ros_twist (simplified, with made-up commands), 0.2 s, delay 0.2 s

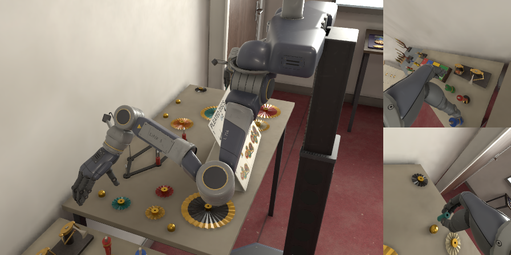R 430 -678 878, 0 -1 -100, 45 -89 1, 9, tips 15 34 124, 23 58 126, 6 58 125, -9 41 57, -21 40 52. L 443 478 1021, 0 0 -100, -54 -84 0, 96, tips 15 12 123, 21 -106 124, 4 -106 125, -13 -107 122, -28 -104 102. Base. Camera -148 1169 1735, 34 -79 -50, -92 -39 0

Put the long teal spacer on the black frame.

right_twist: {linear: {x: 0.055, y: 0.224, z: 0.049}, angular: {x: 0.02, y: -0.01, z: 0.35}}
right_gripper: {position: 0.000}
right_thumb: {thumb_x: 0.000, thumb_y: 0.000, thumb_z: 0.000}
right_index: {index_x: 0.000, index_y: 0.000, index_z: 0.000}
right_middle: {middle_x: 0.000, middle_y: 0.000, middle_z: 0.000}
right_ring: {ring_x: 0.000, ring_y: 0.000, ring_z: 0.000}
right_little: {little_x: 0.000, little_y: 0.000, little_z: 0.000}
left_twist: {linear: {x: 0.000, y: 0.000, z: 0.000}, angular: {x: 0.00, y: 0.00, z: 0.00}}
left_gripper: {position: 0.096}
left_thumb: {thumb_x: 0.000, thumb_y: 0.000, thumb_z: 0.000}
left_index: {index_x: 0.000, index_y: 0.000, index_z: 0.000}
left_middle: {middle_x: 0.000, middle_y: 0.000, middle_z: 0.000}
left_ring: {ring_x: 0.000, ring_y: 0.000, ring_z: 0.000}
left_little: {little_x: 0.000, little_y: 0.000, little_z: 0.000}
cmd_vel: {linear: {x: 0.000, y: 0.000}, angular: {z: 0.00}}
